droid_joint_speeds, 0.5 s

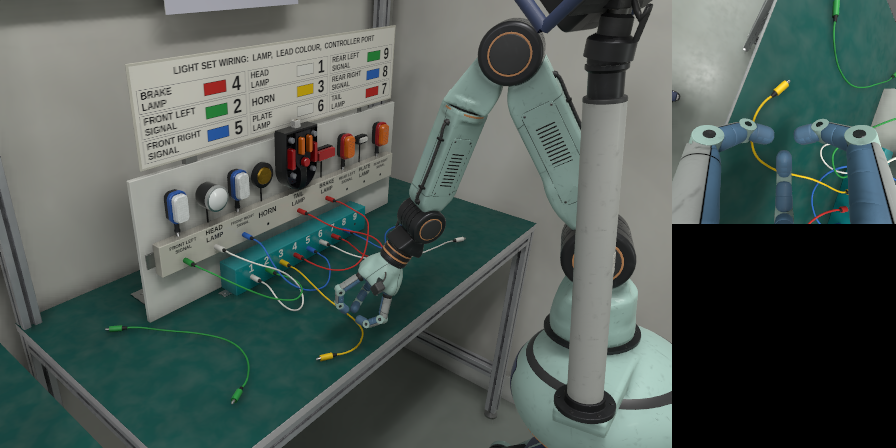R joints -17 17 140 -45 -19 68, 360 191 79, 35 39 -85, 94 -16 32, 25, tips 0 -21 133, 18 10 133, -18 10 133. Torso joints 254. Base. Camera -205 989 774, 54 -71 -44, -79 -62 2

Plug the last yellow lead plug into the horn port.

[-0.04, 0.27, -0.14, -0.12, -0.07, 0.05, 0.83, 0.000, 0.000, 0.000, 0.000, 0.000, 0.000, 0.000, 0.000, 0.000, 0.000, 0.000, 0.000, 0.000]
